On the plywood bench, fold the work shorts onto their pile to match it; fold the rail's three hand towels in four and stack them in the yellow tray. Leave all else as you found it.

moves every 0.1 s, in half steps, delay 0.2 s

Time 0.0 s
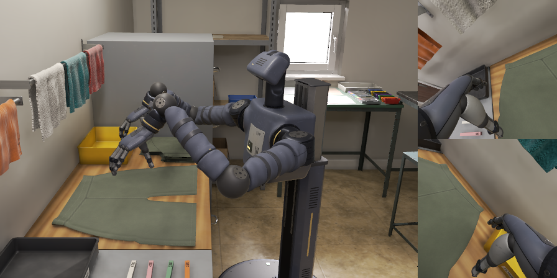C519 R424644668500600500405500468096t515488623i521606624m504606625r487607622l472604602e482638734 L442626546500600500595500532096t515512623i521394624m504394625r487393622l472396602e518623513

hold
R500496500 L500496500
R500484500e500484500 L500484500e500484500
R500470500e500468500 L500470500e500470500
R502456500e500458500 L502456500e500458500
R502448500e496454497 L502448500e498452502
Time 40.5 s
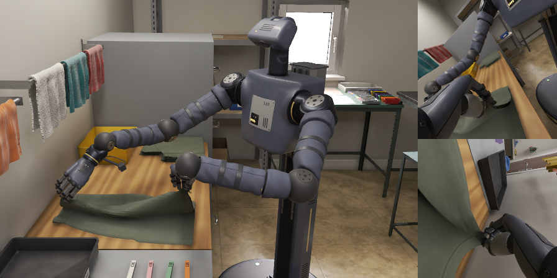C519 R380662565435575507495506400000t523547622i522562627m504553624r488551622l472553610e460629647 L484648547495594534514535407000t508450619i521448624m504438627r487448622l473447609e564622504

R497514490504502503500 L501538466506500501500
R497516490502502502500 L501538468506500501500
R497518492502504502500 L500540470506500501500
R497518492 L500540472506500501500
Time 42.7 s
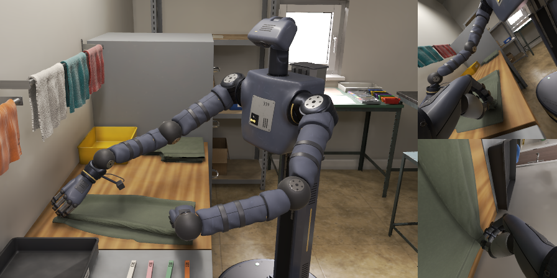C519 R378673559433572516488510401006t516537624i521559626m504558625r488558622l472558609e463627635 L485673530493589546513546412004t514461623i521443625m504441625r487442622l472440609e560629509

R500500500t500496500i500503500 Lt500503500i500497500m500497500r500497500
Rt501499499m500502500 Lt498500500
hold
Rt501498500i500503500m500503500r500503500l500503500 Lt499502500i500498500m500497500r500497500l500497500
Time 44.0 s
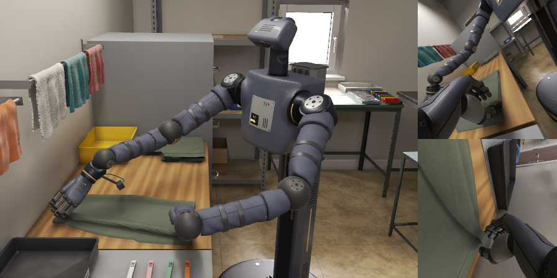C519 R378673559433572516488510401028t515526624i521569625m504568625r488569622l472571610e463627635 L485672530493589546513546412028t515475625i521432626m504432625r487431622l472429610e560629509

R503490496498500498500t500495500i500504500m500504500r500504500l500504500 L501490494498498500500t500504500i500496500m500497500r500496500
R507480495496500497500t500495500i500504500m500504500r500504500l500504500 L499482490496496499500t500505500i500495500m500496500r500495500l500495500
R511468495494500497500t500496500i500504500m500504500r500504500l500504500 L498472488492494499500
R515462496494502497500t500496500i500503500m500504500r500504500l500503500 L497466490490492499500t501504500i500496500m500496500r500496500l500496500
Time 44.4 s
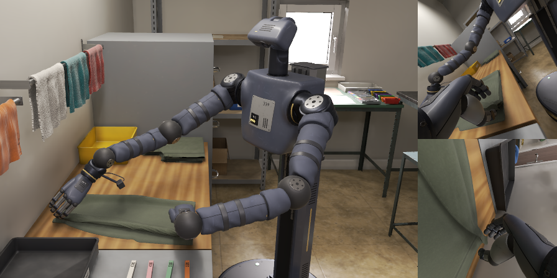C519 R379671558433573515488509401038t515520624i521573625m504573625r488574622l472576610e463627635 L484670528493589545514545412037t514479625i521427626m504427625r487426622l472425610e561628508

R516462498495506495500i500502500 L499464494490490499500
R518464503493510491500 L498464498490486497500
R521464509493512489500 L500464502488484496500t500501500
R524464514493512489500 L499464504488482496500e529478480
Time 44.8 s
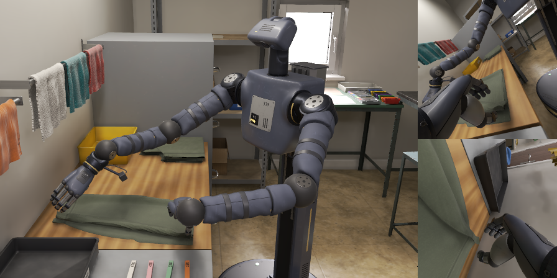C519 R383663557437576514485505401045t515517624i521576625m504577625r488577622l472579610e462628638 L484663526491592537522538410044t515483625i521423626m504424625r487423622l472421610e565625504

R526464516493514489500 L499464504488482496500
R527466520493514489500 L497466506488482496500
R531468523493512489500 L497468508490482497500
R527474522495510491500 L497474506492486497500
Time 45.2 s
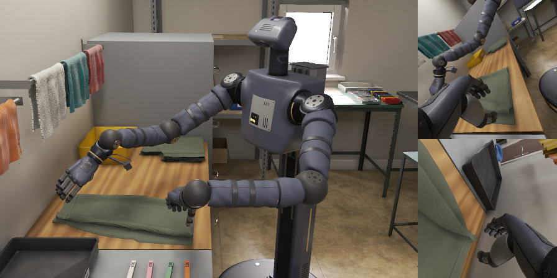C519 R388656560445582515476502403045t515517624i521576625m504577625r488578622l472579610e461629642 L483655526490596527535529411045t515483625i521423626m504423625r487423622l472421610e570620501

R518480517497508494500 L499482504494490499500
R509492507 L499490504
hold
hold
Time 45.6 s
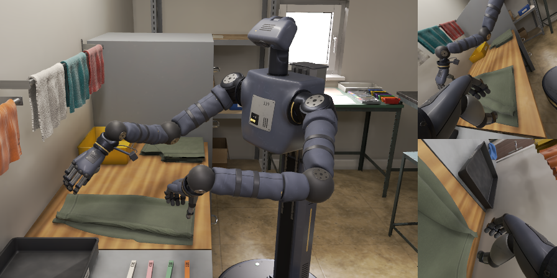C519 R393651564449585516470500405045t515517624i521576625m504577625r488578622l472579610e461631645 L483651527489597522542525413045t515483625i521423626m504423625r487423622l472421610e573618499

R500500500
R504500501498500500500t500502500r500499500 L500502502t500499500i500501500m500501500r500501500l500501500
R512502502496502497500t500501500i500499500m500499500 L497504508498502498500
R520504505495502493500i499500500m501500500r500497500l500498500 L490506517496504497500i500502500m500500501r500503500l500502500
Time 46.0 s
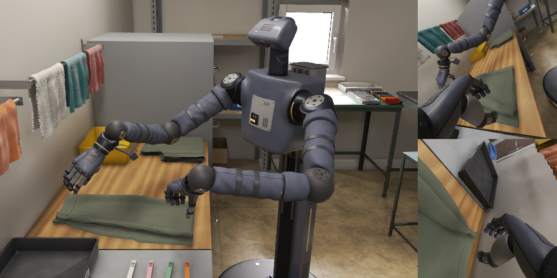C519 R393652564450585516470500405045t515517624i521576625m504577625r488577622l472579610e461631645 L483651527489597523542525413045t515483625i521423626m504424625r487423622l472421610e573619499

R527508506493504489500t501508499i500496500m500498500 L482508526494506497500t500492499i500505499m500501500r500502500
R535514507490504486500t500504500m500496500r500497500 L477512531494506497500t500496500i500504500m500504500r500503500l500502500
R538516505490504486500t501509499i500495500m500497500r500498500l500498500 L477516531492506499500t500491499i500505499m500503499l500502500
R538516503490506486500t501519496i500490498m500494499r500497500l500496500 L480520529492508499500t501484496i500509498m500506498r500503500l500504500
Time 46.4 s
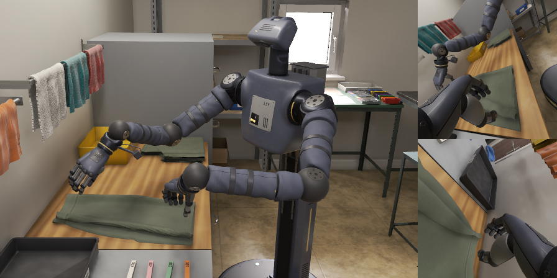C519 R399654565456589512468497405037t515522624i521573625m504575625r488575622l472577610e463635648 L480653532492598520539521410037t515478624i521427625m504425625r487425622l472423610e568619501

R536518503490506486500t500503500i500498500m500499500 L482520528494508497500t500498500i500502500m500501500
R534522503490504486500t500509498i500494499m500495499r500496500l500496500 L484522524494508497500t500493499i500505500m500503500r500504500l500504500
R530522502490504486500t499491502i500502501m500498500 L484524524492508497500t499508502i500498501m500502501
R530522502490504486500t499495502i500500501m500496501r500496500l500497500 L485524522492508497500t500497500i500502500m500501500r500504500l500503500
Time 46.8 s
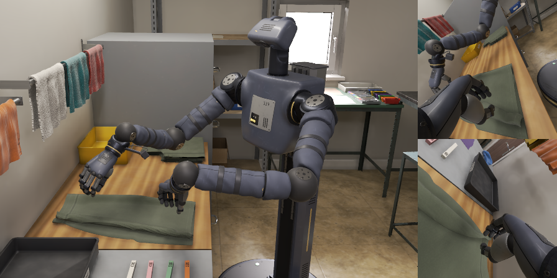C519 R407658565465594507464493407022t516532623i521567625m504571625r488571622l472573610e466640651 L476658538495599515534516407024t516470623i521433625m504429625r487429622l472427610e561620504

R528524502490504486500t500497501i500501500m500501500r500498500 L489524519494508497500t501488496i500507498m500504499r500502500
R524526501490506486500t501510498i500495499m500499500r500497500l500497500 L492526517494506499500t500501500i500500501m500500501r500503500l500503500e483500508
R524528499491504489500t500503500i500498500m500499500 L492530515494506499500t500495499i500503500m500503500
R526532500491502491500t501510497i500494499m500495499r500497500l500497500 L494534513494506499500t499507503i500499501m500502501r500503500l500503500
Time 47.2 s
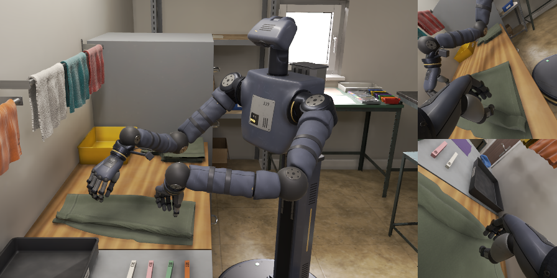C519 R413663566475597500460490409022t515531624i521566625m504569625r488567622l472570610e470645653 L473663542497599511529511405014t516463622i521437624m504432625r487433622l472430610e556621506

R524538499493502491500t499496501i500499500m500497500 L496540514496506499500t500499500i500503499m500502499
R521542497493504493500t500502500i500498500m500499500r500497500l500497500 L496542514496506499500t501488497i500508498m500504499r500503500l501503500
R517538494493504493500t501513496i500493498m500497499 L497538510494506499500t500499500i500501500m500501500
R513532492493502493500t500500501i500501500m500499500r500498500l500498500 L497532504496506499500t501493498i500503499m500503499r500502500l500502500
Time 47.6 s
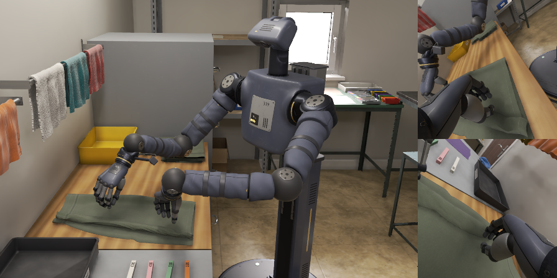C519 R418671565481598495457487411015t515534623i521563625m504565625r488564622l472567610e474650655 L472671544498600507525507403012t516464623i521439624m504435624r487436622l472434610e553623509

R505520480t501506498i500496499m500497499 L501522490498504500500t499508503i500497502m500502501
R500512470t499490503i500503502m500498501 L503512476t500498500i500501500m500501500
R497504461498500502500t500502499i500499500m500499500 L503504466t501488496i499507498m500503499
R496502459t501511496i500495498m500498499r500497500l501496500e487482478 L501502462t500505501i500498500m500501500
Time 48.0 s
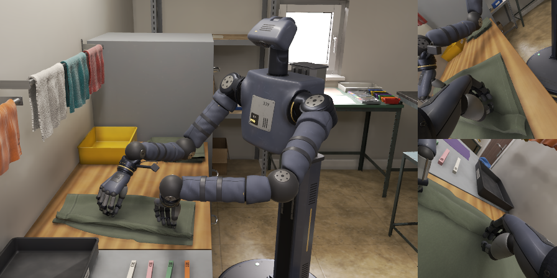C519 R420676561484598492456486411006t516539622i521559624m504563624r488562622l472565610e476651653 L472676543499600505522505403010t515464623i521440625m504437625r487438622l472435610e552625511

R494498459498500502500t500495502i500501501m500500501r499500500l501500500e478474481 L499498464t499509502
R489498460497500504500t499491503m500500501r500501500 L497498463
R490500458495500503500 L497500465
R492500456495500503500 L497500465t500503501
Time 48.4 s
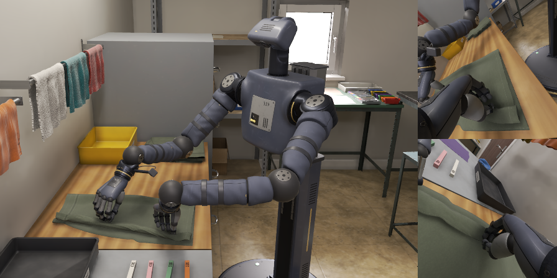C519 R418676552483598491456484412010t516536624i521560625m504562625r487562622l473564610e474647647 L472677535499600505522505403013t515466624i521438625m504438625r487438622l472435610e552623510

R492498456495500503500i500501500 L497500465
R490498458497498504500 L497500465
R489498460497498506500 L497500465
R491500460 L499500465
